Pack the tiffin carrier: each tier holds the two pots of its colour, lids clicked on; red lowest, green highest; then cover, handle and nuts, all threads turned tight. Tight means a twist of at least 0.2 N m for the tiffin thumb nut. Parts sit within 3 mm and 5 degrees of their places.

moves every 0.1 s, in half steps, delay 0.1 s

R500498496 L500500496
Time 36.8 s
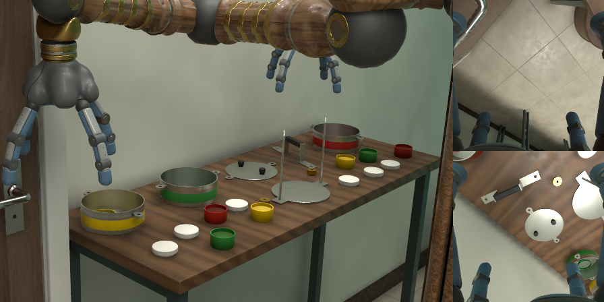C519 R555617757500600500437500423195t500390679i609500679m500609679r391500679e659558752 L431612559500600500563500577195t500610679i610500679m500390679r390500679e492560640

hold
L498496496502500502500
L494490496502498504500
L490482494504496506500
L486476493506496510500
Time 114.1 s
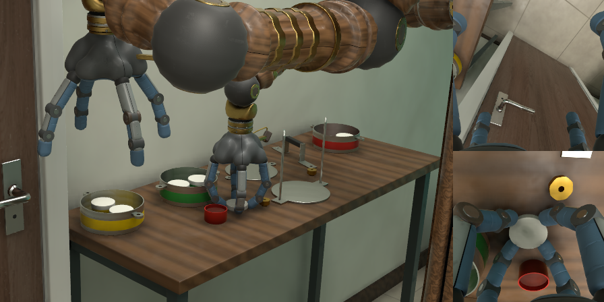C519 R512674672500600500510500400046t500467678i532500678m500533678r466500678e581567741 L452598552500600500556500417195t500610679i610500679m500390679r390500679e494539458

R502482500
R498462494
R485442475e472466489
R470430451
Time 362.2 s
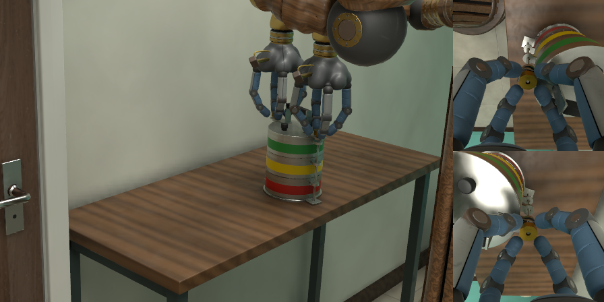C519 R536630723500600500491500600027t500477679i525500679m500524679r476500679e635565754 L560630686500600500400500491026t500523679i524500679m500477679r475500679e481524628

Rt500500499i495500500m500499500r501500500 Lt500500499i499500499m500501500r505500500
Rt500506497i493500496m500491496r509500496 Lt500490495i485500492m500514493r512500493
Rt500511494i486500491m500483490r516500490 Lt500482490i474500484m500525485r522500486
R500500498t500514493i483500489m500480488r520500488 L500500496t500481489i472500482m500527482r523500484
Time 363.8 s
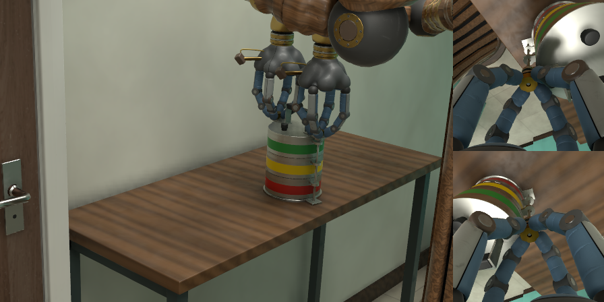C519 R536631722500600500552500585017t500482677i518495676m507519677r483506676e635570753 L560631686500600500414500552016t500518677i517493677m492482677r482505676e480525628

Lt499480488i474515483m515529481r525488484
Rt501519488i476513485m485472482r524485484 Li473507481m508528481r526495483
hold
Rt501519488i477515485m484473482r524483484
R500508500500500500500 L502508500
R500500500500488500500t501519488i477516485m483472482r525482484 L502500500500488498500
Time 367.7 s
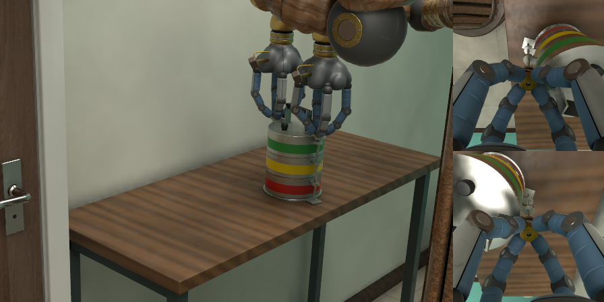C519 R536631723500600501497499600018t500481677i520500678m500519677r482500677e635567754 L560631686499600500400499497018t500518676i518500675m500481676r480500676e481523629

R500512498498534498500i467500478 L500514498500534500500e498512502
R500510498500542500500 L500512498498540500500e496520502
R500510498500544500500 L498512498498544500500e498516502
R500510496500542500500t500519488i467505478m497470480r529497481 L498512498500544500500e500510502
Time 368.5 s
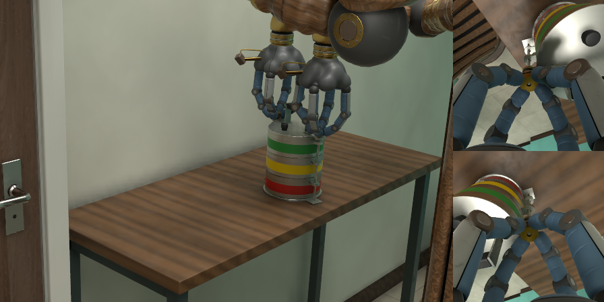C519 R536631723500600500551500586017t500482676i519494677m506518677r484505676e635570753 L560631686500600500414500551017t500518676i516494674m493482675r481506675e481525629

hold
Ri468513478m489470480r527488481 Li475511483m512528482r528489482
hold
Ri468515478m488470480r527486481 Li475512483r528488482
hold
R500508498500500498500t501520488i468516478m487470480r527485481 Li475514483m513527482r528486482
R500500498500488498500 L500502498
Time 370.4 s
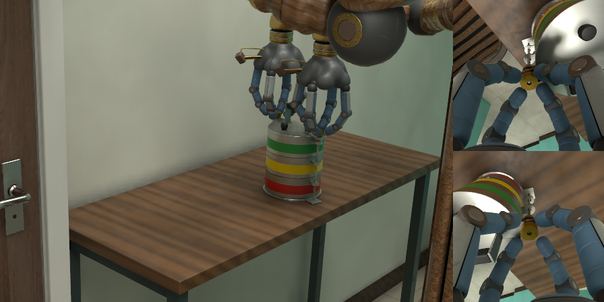C519 R536630723500600500542500591037t500472678i528499678m501528678r472501678e635569753 L560630686500600500416500554029t500525677i523496676m495476677r476504676e480525628

Lt500503501m503496501r496497502
Rm499500500r499499500 Lt500502501i503502501
hold
R500498496500496500500 L500500498500494500500r499499500
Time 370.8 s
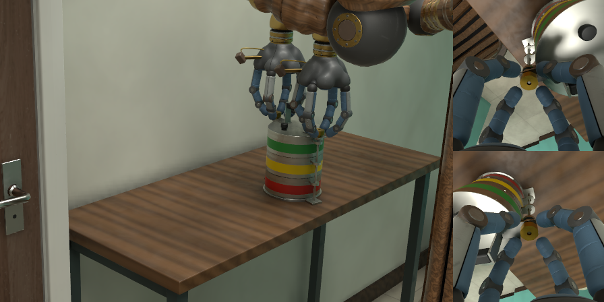C519 R536630723500600500542500591038t500471679i529499678m500529679r471500679e635569753 L560630686500600500416500554038t500529679i528500678m499472678r471501679e480525628

R500500498500474500500 L500500498500460500500m501499500e502500502
R500500498502452502500 L500498498500426500500t500499500i499500500m501501500r501499500e504494502
R500498498500436502500t500504498i496501498m500495498r505500498 L500498498500418500500t500497498i496500498m501504498r505500498
R500496496500434500500t500502500i499501500m500498500r502500500e498484502 L502498498500428500500t500498500i499500500m500501500r502500500e504494502
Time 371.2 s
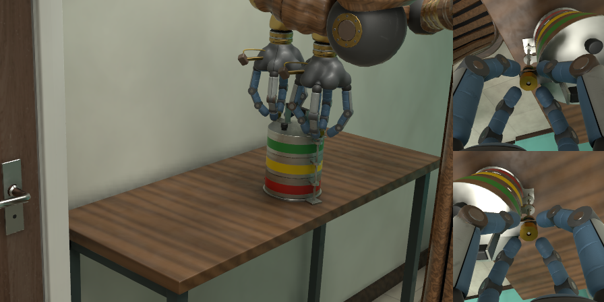C519 R536630723500600500523500597038t500471679i529499679m500529679r471500679e635568754 L560630686500600500404500526038t500529679i529500678m500471678r471500679e481524628

R500498496500458500500t500507500i493500500m500493500r507500500 L500498498500456500500t500493501i494500501m500506501r506500501
Rt500502500i498500500m500499500r501500500 L500498498t500495501i496500501m500504501r503500501
Rt500508496i487500494m500487494r513500494 Lt500492496i488500494m500512494r513500494
Rt500502500i499500500m500499500r501500500 Lt500498500i498500500m500502500r503500500
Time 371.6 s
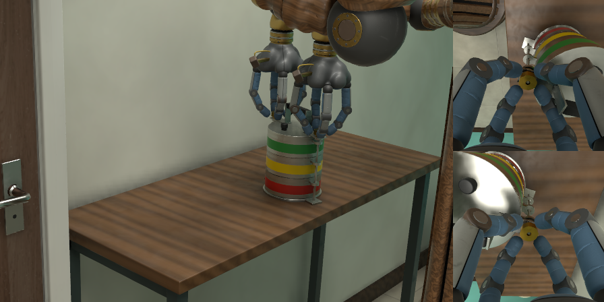C519 R536630723500600500491500600028t500476679i524500678m500524678r476500679e635566754 L560630686500600500400500491028t500523679i524500679m500476679r476500679e482522629

Rt500502502i499500502m500503502r501500502 Lt500499500i499500500m500501500r501500500
Rt500502499i495500498m500495498r504500498 Lt500491496i487500494m500513494r513500494
Rt500511492i481500489m500481489r519500489 Lt500482489i473500483m500527483r526500483
Rt500517488i474500482m500472482r526500482 Lt500478486i468500478m500533478r532500478
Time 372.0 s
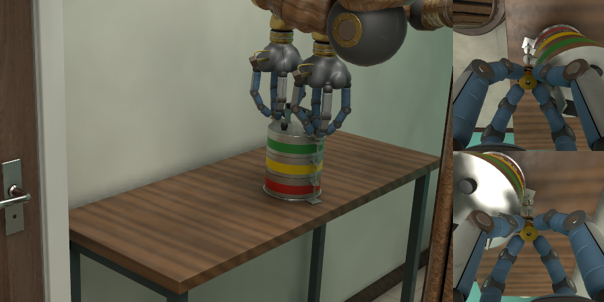C519 R536630723500600500491500600024t500479679i522500678m500523678r478500678e635566754 L560630686500600500400500492022t500520678i521500678m500478678r479500678e482522629

Rt500512493i481500488m500480488r519500488 Li469499479m500531479
R502496496r519501489 L500498496
R502504496502506500500t500512493i481501488m500480488 L500506496502506500500m499531479r529500480
R502512496500514500500i480501488m500479488r520501488 L502512496500514500500i470498480
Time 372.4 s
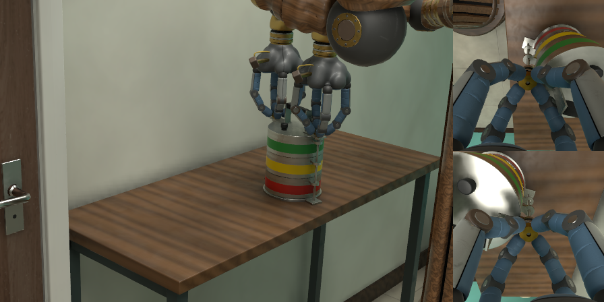C519 R536631723500600500491500600020t500480676i520499676m500520676r480499676e635566754 L560630686500600500400500492019t500518677i519501677m501480677r481500677e482523629

R500512498500526500500t500513492i478501486m500477486r521501487 L500514496500524500500
R500510498500536500500t500515491i475501484m500474483r524500484 L500512496500534500500e498514502
R500510498500542498500t500517490i473503482m499472482r526500483 L500512496500540500500e500510502
R500510498500544498500m498472482r526498483 L500512496500544500500e500510502
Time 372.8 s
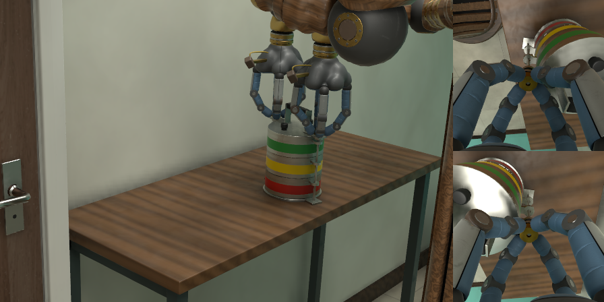C519 R536631723499600501510500600019t500481675i520497676m502520676r481501675e636568754 L560631686500600500401500510018t500518677i519499676m499481676r481502676e481524629

R500508496500542500500i473506483m496473483 L500510496500544500500
R502508496500540500500r525495484e500512498 L500510498498540500500i472504481m504529481
R502508498500536500500i474508483m493474483r525493484e500508498 L500510498498536500500m506528482r529494481
R500508498500530500500i474510483m491474483r524491485e498510498 L500510498500530500500
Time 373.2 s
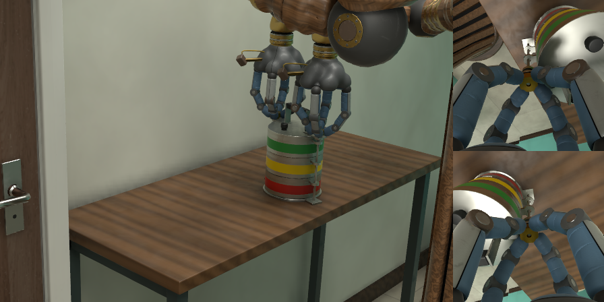C519 R536631723500600501541500591017t500482675i519495675m506519675r483505674e635570753 L560631686500600500409500541017t500518677i517495675m494482675r482506676e481525629

R500506498500518500500i474512483m489474483r524489485 L500510498500518500500i473509482m510528481r528491481
hold
Rt501516490i475513484m488474483r524487484 Li474511483m512528482r528489481
hold
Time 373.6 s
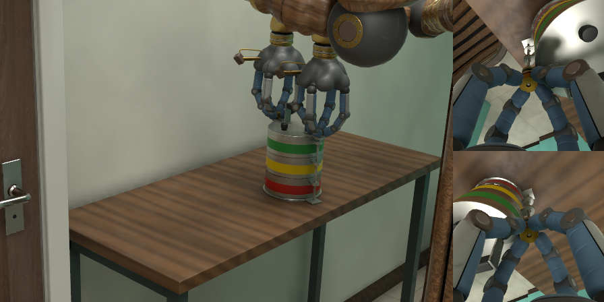C519 R536631723499600501553500585017t500482675i518494675m506518675r483505674e635571753 L560631686500600500416500554016t500518677i517494675m493482675r482507675e481525629

Rt501516490i475515484m486474483r524486484 Li474512483m512528482r528488482
Rt501516490r524485484
Rt501516490i475516484m486474483r524484484 L500506496500498500500i474513483m513528482r528487482
R500498498 L500500496500486500500
R500490498t501513492i479507487m493479487r520493487 L500494498500474500500t500484490i479506487m506522486r523495486
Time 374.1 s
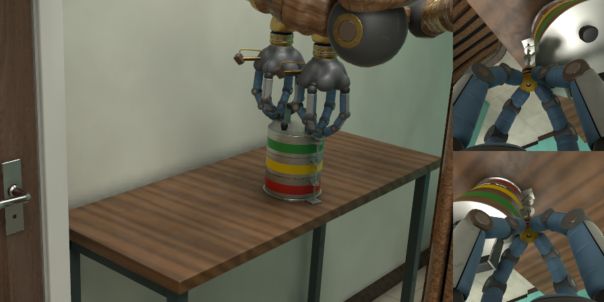C519 R536631723500600501552500585017t500482676i519497675m505518675r482502675e635571753 L560631686500600500414500551017t500518677i517495675m493482675r482506676e481525629

R500490496500504500500t500505497i493503496m496493496r507497496 L500492496500482500500t500495497i492503496m503508496r508497496
Rt500500499i500498500m501500500r500502500 L500494496500494500500t500501500i499499499m498500500r500501500
Rt500499500i501499500m500501500r499501500 Lt500501500i500499499m498499500r499501500
R502492496t500499499i501499499m500501499r499500499 Lt500501500i500499499m498499499r499501499
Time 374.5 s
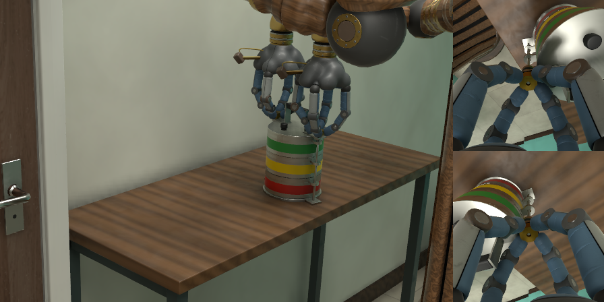C519 R536631723500600500553500585021t500480676i521496676m506520676r480504676e635570753 L560630686500600500409500541021t500520677i520495676m494480677r480506677e481525628

Rt500498500i501500499m499502499r499500499 Lt500502500i501499499m499499499r499500499
Ri501500499r499500499 Lt500504499i503499499m500497499r497500499
Rt500499500 Lr497500499
Li502500500
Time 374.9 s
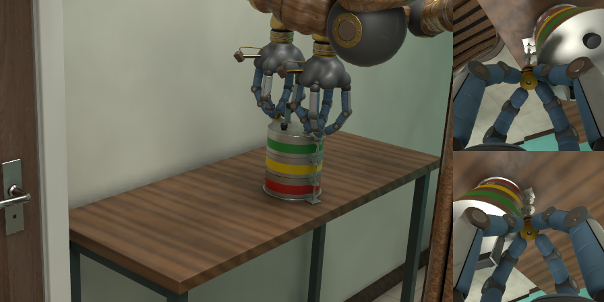C519 R536630723500600500554500584024t500478676i522496675m505522675r479504675e635570753 L560630686500600500409500542026t500523677i521494675m493478675r478507676e481525628

Lt500503501i504503502m504497502r496497502
Rt500498501i501501501m499501501r498499501 Lt500503502i505505503m505496503r496495503
Rt500496502i504502502m497504502r495498502 Lt500504502i505505503m505495503r496495503
Rt500495502i505503503m496505503r494497503 Li504503502m503496502r497497502
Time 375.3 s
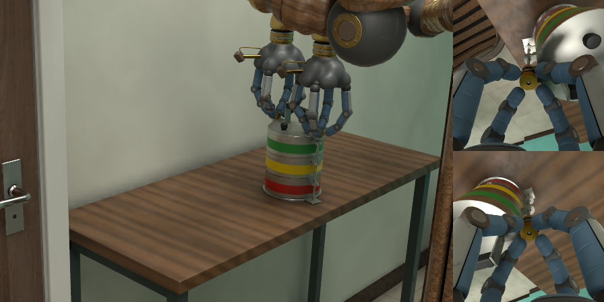C519 R536630723500600500554500584027t500476677i523497676m504523676r478503675e635570753 L560630686500600500409500542034t500527678i527498678m498473678r473502678e481525628

Rt500495502i505503503m497505503r494498503 Lr498498501
Ri504502502m498504502 Lm501499500
R500498496500494500500r497499501 L500498498500496500500m501499500r499499500
R500498498500460500500 L500498498500476500500e500496500
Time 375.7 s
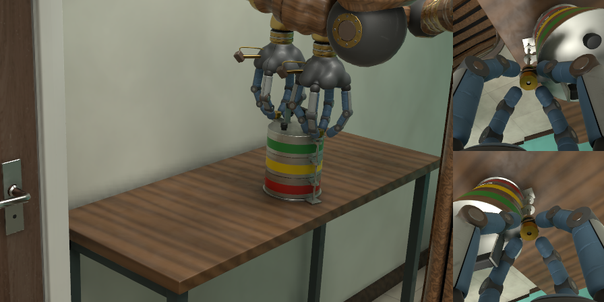C519 R536630723500600500552500585037t500471678i528499679m501528678r472501678e635570753 L560630686500600500409500540038t500529679i529499679m499471679r472500679e481525628

R500500498500426498500i500501500 L500498496502452500500m501500500r501500500
R500498498500418498500t500503499i495500498m500495498r505500498e496482504 L500498496502436500500t500497499i496501498m500505498r505500498e502492500
R498498498498428500500t500501500i498500500m500498500r501500500 L500498498500434500500t500498500i498501500m500502500r502500500
R500498498498456500500t500507501i493500501m500493501r506500501 L502498498500458500500t500493500i493500500m500507500r504500500
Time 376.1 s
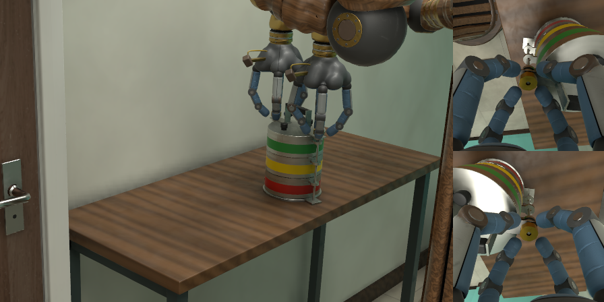C519 R536630723500600500504500600035t500473678i527500678m500527678r473500678e635567754 L559630686500600500400500504035t500528678i527500678m500473678r474500678e481523628

R502498498500486500500t500509501i497500501m500492501r508500501 Lt500491501i492500501m500508501r503500501
Rt500504500i495500500m500496500r504500500 Lt500496500i496500500m500504500r504500500
R500498496t500504500i495500500m500495500r506500500 Lt500496500i495500500m500505500r505500500
Rt500508496i489500495m499489495r510500495 Lt500500499i501500500m500500499r505500500
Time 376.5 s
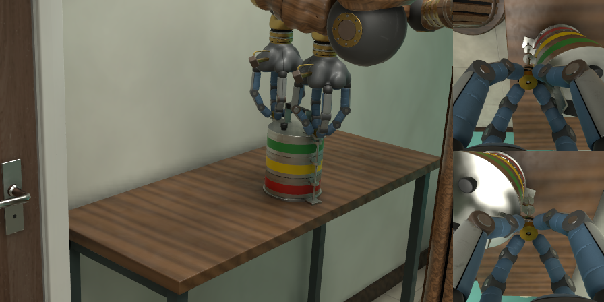C519 R536630723500600499491501600024t500478679i523500679m500522679r478500679e635566754 L560630686500600500400500492024t500522679i522500679m500478679r477500679e481523628

Rt500515492i480500489m500479488r520500489 Lt500490495i487500493m500514493r511500494
Rt500512493i483500490m500482489r517500490 Lt500483490i476500485m500524485r521500486
Rt500510494i485500492m500484491r514500492 L500500496t500485492i479500488m500521488r518500488
R500506496500506500500t500511494i485501491m499484490r515499491 L500506496500506500500r516500490e500504502
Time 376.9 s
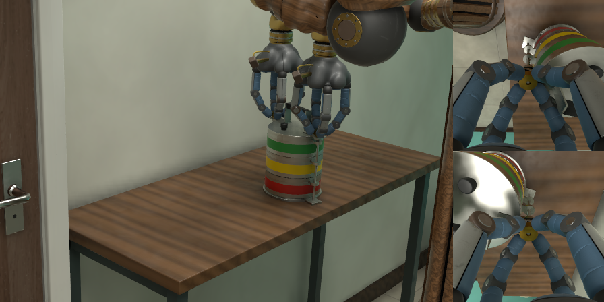C519 R536630723500600499492501600020t500480679i520499679m501520679r480500678e635567754 L560630686500600500400500492020t500519678i520500678m499480678r480500677e481523628

R500512496500514500500t500512493i483501490m499482489r516499490 L500512496500514500500i479500488m501521488r517500490e502506504
R500512496500526500500t500514492i481501489m499480488r519499489 L500512498500526500500t500484492i478500487m501523487r520500489
R500512498500536500500t500516491i478501487m499476486r522499487e498512498 L500512498500536500500t500482490i474500485m502526485r523499486
R500510498500542500500t500518489i474502483m497472482r525497484e498510498 L500512498500542500500t500479488i471501482m503529482r526498483
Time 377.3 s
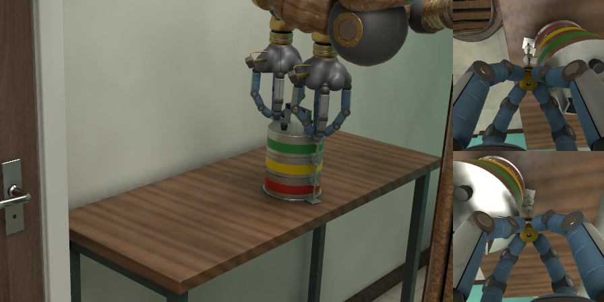C519 R536631723500600500509500600020t500481678i520498678m503520678r481502677e635568754 L560631686500600500401500511019t500519678i519499677m498481678r480502677e481523629

R500510498500546500500t500519488i473504482m495471481r527496483 L500510498500544500500t500479487i471502481m504530481r527497482
R500510498500544500500t500518489i473505483 L500510498500542498500i472504482m505529481r526496483
R500510496500542500500t500519489i472506482m494470481r528494482 L500510498500540498500t500480488i473506483m507528482r526494484e496514500
R500508498500538500500t500520487i470507480m493468479r529492480 L500510498500536500500m509528482r525492484e500508502
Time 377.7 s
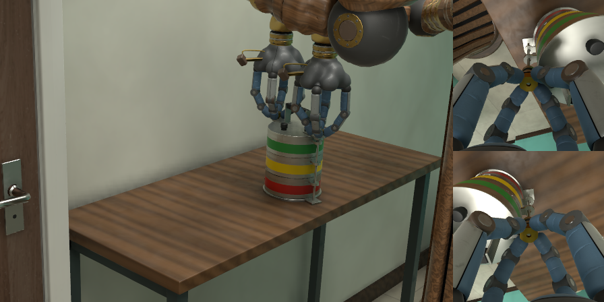C519 R536631723500600500541500591017t500482677i518495677m505519677r482505677e635570753 L559631686500600500409500541017t500518677i517495676m494481677r481504676e480525628

R500508498500530500500t500521487i470509480m491469479r530490480 L502510498500530500500i474509484r526491484e500508502
R500508496500518500500i471511481m489469480r529489481 L502508498500518500500i473505483m506529482r526495484
Ri471513481m488470480r529487481
hold
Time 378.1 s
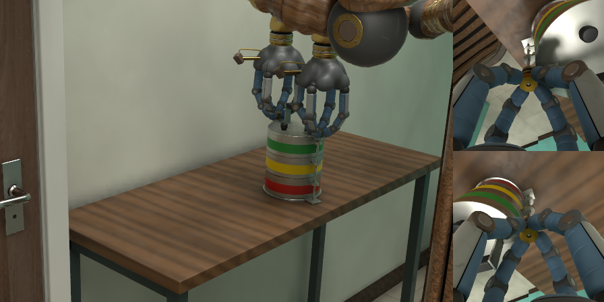C519 R536631723500600500553500585016t500482677i518494676m507518676r482506676e635571753 L559631686500600500415500553017t500518677i517494676m494481677r481505676e481525628

Ri472515481m486470480r529485480
hold
Rt501521487i473516481m485470480r529484480 Li474506483m507528482
Rt501521487i473517481m484470480r529483480
R500506498498500498500
R500498498498488498500t501521487i473516481m483470480r528483480 L502500498
R502492498500476500500t501516491i477508486m491475485r524491485 L502492498t500485492i480504489m504521488r519496489
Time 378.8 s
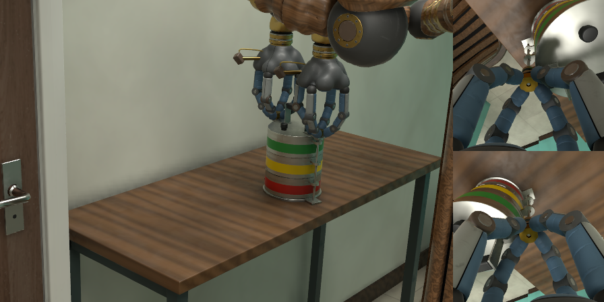C519 R536631723500600500552500585017t500482677i518497677m506518676r482504676e635571753 L559631686500600500415500553017t500518677i517494676m493482677r481505676e481525628

R502490496500482500500t500506497i492502496m497491496r508497496 L502492498t500495497i493502496m502508496r507498496
R502492496500496500500t500500499i500497500m504500500r501503500 Lt500500499i500500499m500499500r499500500
Rt500499499i501497499m504501499r500503499 Lt500501500i501500500
Rt500499499i501498499m503501499r499503499 Lt500501499i501500499m500499499r499500499
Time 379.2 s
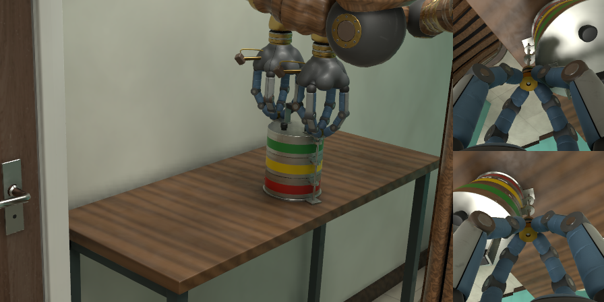C519 R536631724500600499541500591021t500480678i520499678m504520678r480502678e635570753 L560631686500600500416500554020t500520678i519494677m493480678r480505677e481524628

R500496496t500499500i501499499m501501499r499502499 Lt500502499i501500499m500498499r498500499
Rt500494500i505500500m499506500r494500500 Lt500506499i505501499m501494500r494499500
Rt500493501i507501501m497508501r493498501 Lt500508500i508504501m504493501r492497502
Ri507502501m496507501r494497501 Lt500507501i508505502m505494502r494496502
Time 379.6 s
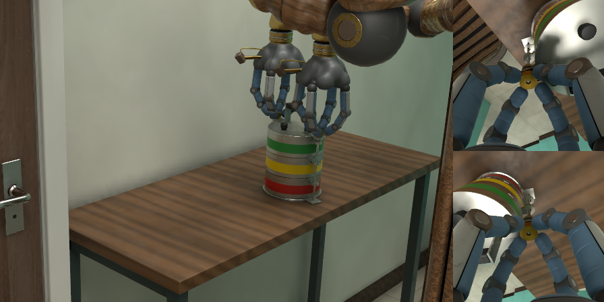C519 R536630723500600499542500591025t500477678i522497677m506522677r478504677e635570753 L560630686500600500416500554025t500523677i522494677m493478677r478505676e481524628

Ri504502501m496504501r496497501 Lt500503501i505504502m504496501
Rt500499500r498498501 Lm503498501r498498501
Rt500499500
Rm499501501r499500501 Li500501500r499499501
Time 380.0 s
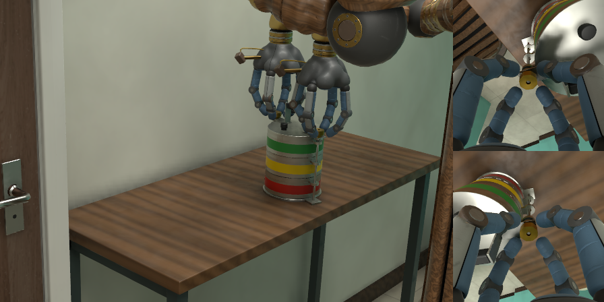C519 R536630723500600499542500591038t500471679i529500678m500529679r471500679e635570753 L560630686500600500416500554038t500529678i529500679m500471679r471501679e481524628

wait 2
R502498498502476502500e502488502 L498498498500462500500
R502498498502450502500t500501501i499500501m500498500r501500500 L498498498500422500500t500499500i499500500m500501500r501500500
R502498498500436500500t500503499i496500499m500495498r505500498 L500498496500416500500t500497499i496500498m500505498r505500498e504492502
R500498496500434500500t500502500i499500500m500497500r503500500 L500500496500428500500t500499500i499500500m500502500r502500500
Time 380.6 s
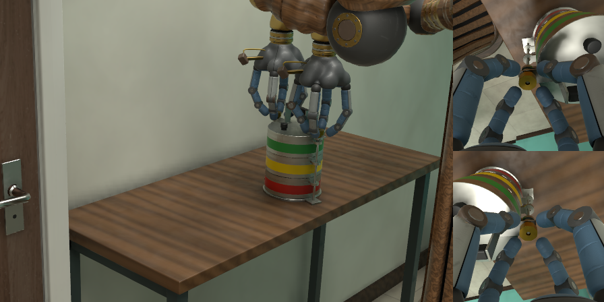C519 R536630724500600500524500597038t500471679i529500679m500529679r471500679e635568754 L559630686500600500404500527038t500529678i529500679m500471679r471500679e481524628

R500498496500458500500t500505500i495500500m500495500r505500500 L500498498500458500500t500494500i494500500m500504500r507500500
R500498496 L502500498500486500500t500491501i492500501m500503501r503500501
Rt500505500m500495500r505500500 Lt500496500i496500500m500504500r505500500
Rt500505500i495500500m500495500r505500500 Lt500496500i495500500m500505500r505500500
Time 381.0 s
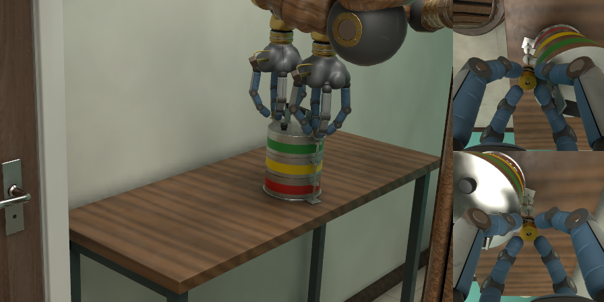C519 R536630723500600500492500600029t500476679i525500679m500524679r476500679e635567754 L559630686500600500400500492028t500523679i524500679m500475679r476500679e481522628

Rt500503500i497500500m500497500r503500500 Lt500500499i500500499m500505500r505500500
Rt500507496i489500494m500489494r511500494 Lt500493497i490500495m500509495r509500495
Rt500514491i479500487m500478487r521500487 Lt500488494i483500491m500515491r515500491
R500500498t500513492i481500489m500480488r519500488 L500500496500502500500t500485492i478500487m500520487r519500487
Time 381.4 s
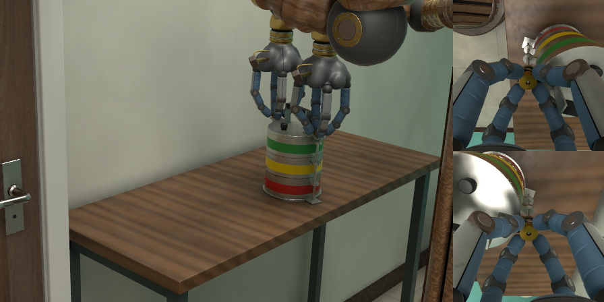C519 R536630723500600500492500600022t500479679i521500679m500521679r479500679e635567754 L559630686500600500400500492022t500521678i522500679m500479679r480500679e481522628

R500506498500506500500i482501490 L500506496500506500500i479500488r518500489
R500512498500514500500t500516491i477502486m499476485r523499486 L500512498500514500500t500485491i477501486m501522486r520499487e500512504
R500512498500526500500t500519488i473502482m499472481r527499482 L500512498500526500500t500483490i474501485m502524485r524499485e498512502
R500512498500536500500t500521486i469502479m498468478r531498479 L500512498500536500500t500479487i470502481m503529481r528498481e498514502
